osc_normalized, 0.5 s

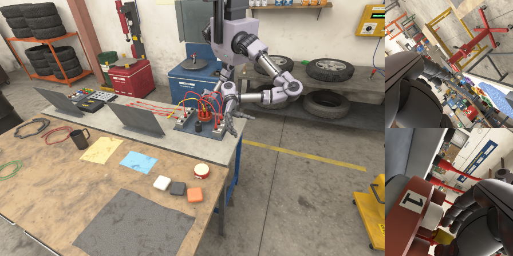R 180 -86 123, 85 51 -11, -50 85 15, 25, tips 15 27 125, 22 67 126, 5 66 125, -11 40 66, -27 38 59. L 318 585 446, -25 95 -18, -93 -19 30, 96, tips 15 12 123, 26 -105 124, 5 -106 125, -16 -106 122, -40 -102 103. Base. Camera 797 1165 1019, -29 -74 -61, -90 42 -8

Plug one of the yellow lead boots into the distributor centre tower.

[0.000, 0.000, 0.000, 0.000, 0.000, 0.000, 0.73, 0.001, 0.037, 0.000, -0.005, -0.044, 0.000, 0.000, -0.034, 0.002, 0.000, 0.000, 0.000, 0.000, 0.000, 0.000, 0.000, 0.000, 0.000, 0.000, 0.000, 0.000, -1.00, 0.000, 0.000, 0.000, 0.000, 0.000, 0.000, 0.000, 0.000, 0.000, 0.000, 0.000, 0.000, 0.000, 0.000, 0.000, 0.000, 0.000, 0.000]
